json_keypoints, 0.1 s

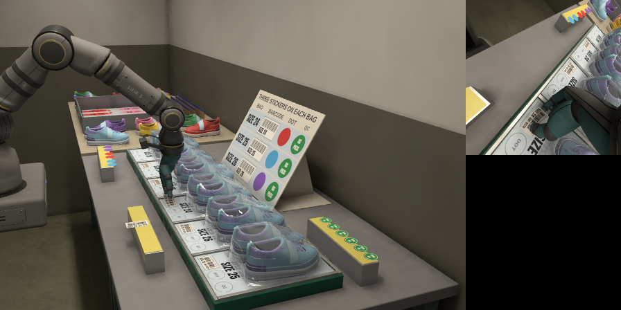R 482 -78 26, -3 -48 -88, 5 87 -48, 11, tips 12 23 104, 13 57 106, 6 36 62. Base. Camera 220 -1218 505, 35 89 -30, 93 -36 1
{"arm": {"points": [485.1, -20.5, 130.9, 481.1, -91.9, 33.3, 482.6, -64.8, 18.3], "thumb": [12.4, 22.8, 104.1], "index": [13.1, 56.6, 105.6], "middle": [5.5, 36.2, 62.3]}, "base": [0.0, 0.0, 0.000]}

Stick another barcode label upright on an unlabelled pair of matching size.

{"arm": {"points": [483.1, -58.9, 137.8, 481.3, -96.2, 22.7, 482.8, -65.6, 17.0], "thumb": [12.4, 21.9, 104.1], "index": [13.5, 56.7, 105.6], "middle": [5.5, 36.2, 61.6]}, "base": [0.1, -0.1, 0.000]}
